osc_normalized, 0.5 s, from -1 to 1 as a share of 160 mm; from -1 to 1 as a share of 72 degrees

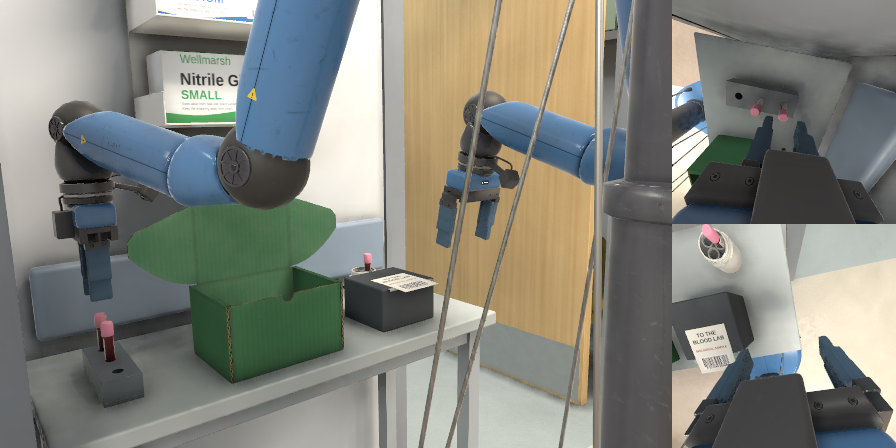R 353 -221 140, 21 0 -98, 0 -100 0, 94. L 486 387 125, -1 0 -100, 100 0 -1, 32. Base. Camera -328 538 333, 81 -56 -16, -57 -82 -3

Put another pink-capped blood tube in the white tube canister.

[0.000, 0.000, 0.000, 0.000, 0.000, 0.000, -1.00, -0.003, 0.004, -0.125, 0.000, 0.000, 0.000, 0.41, 0.000, 0.000, 0.000]
